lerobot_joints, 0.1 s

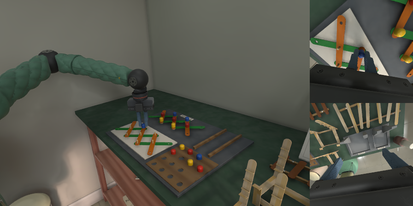R joints -19 123 23 104 120 -83 25, 679 -511 255, 0 0 -100, 0 -100 0, 110. L joints 112 56 -114 119 -82 79 -72, 670 263 44, 0 0 -100, 75 -66 0, 17. Torso joints 460. Base. Camera 309 -445 422, 49 80 -34, 83 -55 -9
{"right_j1.pos": -19.1, "right_j2.pos": 123.1, "right_j3.pos": 23.0, "right_j4.pos": 104.1, "right_j5.pos": 120.3, "right_j6.pos": -82.8, "right_j7.pos": 24.5, "right_grip.pos": 100, "left_j1.pos": 112.3, "left_j2.pos": 55.8, "left_j3.pos": -114.0, "left_j4.pos": 119.0, "left_j5.pos": -82.0, "left_j6.pos": 79.4, "left_j7.pos": -71.7, "left_grip.pos": 16, "t1.pos": 460.0, "forward.pos": 0.0, "left.pos": 0.0, "turn_left.pos": 0.0}

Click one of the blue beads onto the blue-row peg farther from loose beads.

{"right_j1.pos": -19.1, "right_j2.pos": 123.2, "right_j3.pos": 23.0, "right_j4.pos": 104.1, "right_j5.pos": 120.3, "right_j6.pos": -82.8, "right_j7.pos": 24.5, "right_grip.pos": 100, "left_j1.pos": 111.8, "left_j2.pos": 55.7, "left_j3.pos": -114.1, "left_j4.pos": 119.1, "left_j5.pos": -82.5, "left_j6.pos": 79.0, "left_j7.pos": -71.6, "left_grip.pos": 0, "t1.pos": 460.0, "forward.pos": 0.0, "left.pos": 0.0, "turn_left.pos": 0.0}
